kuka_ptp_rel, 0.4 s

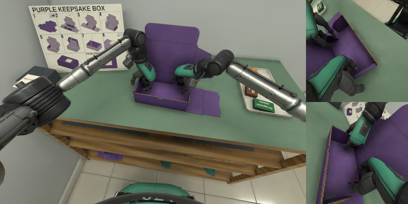R joints 55 44 -58 102 57 -57 2, 536 -94 44, 10 -2 -100, 69 72 6, 19, tips 14 23 124, 15 71 126, 6 43 68, -10 41 61, -22 40 54. L joints 67 17 -59 67 65 -92 -58, 548 88 28, 7 45 -89, 13 88 46, 32, tips 15 -12 124, 16 -73 124, 7 -45 69, -10 -41 60, -21 -40 55. Torso joints 274. Base. Head 3 47. Camera 118 4 470, 61 3 -79, 5 -100 0

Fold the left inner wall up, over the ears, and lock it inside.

R: PTP_REL {A1 0.03, A2 -0.06, A3 -0.01, A4 -0.08, A5 0.01, A6 -0.02, A7 -0.03}
R: GRIP(26.2)
R: SET_middle({middle_x 0.0, middle_y 1.9, middle_z 4.1})
R: SET_ring({ring_x 0.0, ring_y -0.7, ring_z 4.9})
R: SET_little({little_x 1.1, little_y -0.2, little_z 4.9})
L: PTP_REL {A1 0.00, A2 -0.10, A3 0.05, A4 -0.23, A5 0.21, A6 -0.15, A7 -0.17}
L: GRIP(41.3)
L: SET_thumb({thumb_x -0.2, thumb_y -2.9, thumb_z 0.1})
L: SET_index({index_x -0.2, index_y -10.7, index_z -1.1})
L: SET_middle({middle_x -1.0, middle_y 1.5, middle_z 4.6})
L: SET_ring({ring_x 0.1, ring_y 2.6, ring_z 6.3})
L: SET_little({little_x -0.5, little_y 0.8, little_z 2.9})
